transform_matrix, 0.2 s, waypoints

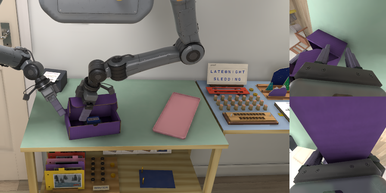R 160 45 113, 20 31 -93, -96 -15 -25, 94. L 225 123 63, -32 -50 -81, 91 6 -40, 50. Base. Camera -1019 105 870, 83 -23 -50, -22 -97 8
right matrix: 0.219 -0.956 0.195 0.160 -0.937 -0.151 0.314 0.045 -0.271 -0.252 -0.929 0.113; gripper: 0.094
left matrix: -0.252 0.913 -0.322 0.225 0.865 0.064 -0.498 0.123 -0.434 -0.404 -0.806 0.063; gripper: 0.050
base: 0.000 0.000 0.000

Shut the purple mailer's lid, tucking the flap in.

right matrix: 0.151 -0.971 0.184 0.162 -0.938 -0.082 0.338 0.052 -0.313 -0.224 -0.923 0.115
left matrix: -0.248 0.916 -0.314 0.225 0.866 0.065 -0.495 0.121 -0.433 -0.395 -0.810 0.064
